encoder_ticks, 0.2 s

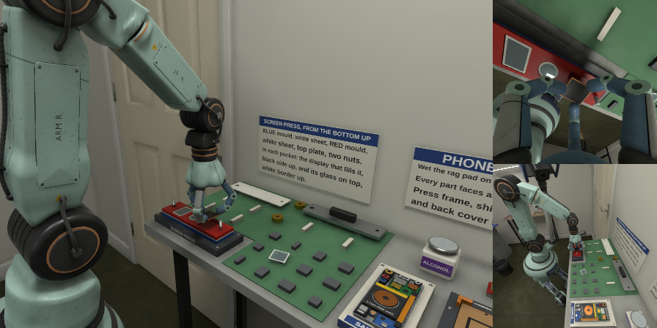R joints -34 -10 134 -10 46 98, 240 157 47, 1 0 -100, 53 -85 0, 35, tips 0 -22 132, 25 13 132, -23 12 132. Torso joints 106. Base. Camera 147 -530 422, 25 91 -33, 96 -27 0
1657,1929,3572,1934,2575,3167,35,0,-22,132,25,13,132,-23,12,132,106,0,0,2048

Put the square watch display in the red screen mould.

1659,1937,3577,1934,2563,3166,20,0,-21,131,21,12,131,-20,11,131,106,0,0,2048
